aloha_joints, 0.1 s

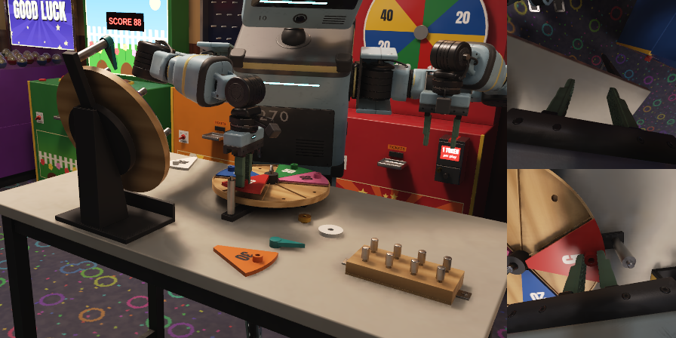R joints 130 18 -103 87 -79 82 -6, 536 -56 921, 0 0 -100, 96 -28 0, 19. L joints 112 84 -63 126 102 -107 31, 362 399 1005, 0 0 -100, 22 97 0, 52. Torso joints 380. Base. Camera 1702 178 1304, -94 -17 -29, -19 98 3
[1.963, 1.464, -1.096, 2.203, 1.783, -1.873, 0.544, 0.47, 2.274, 0.307, -1.791, 1.512, -1.372, 1.425, -0.112, 0.17, 0.380, 0.000, 0.000, 0.000]

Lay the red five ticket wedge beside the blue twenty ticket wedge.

[1.963, 1.465, -1.096, 2.203, 1.783, -1.873, 0.543, 0.47, 2.282, 0.304, -1.806, 1.540, -1.402, 1.417, -0.079, 0.00, 0.380, 0.000, 0.000, 0.000]
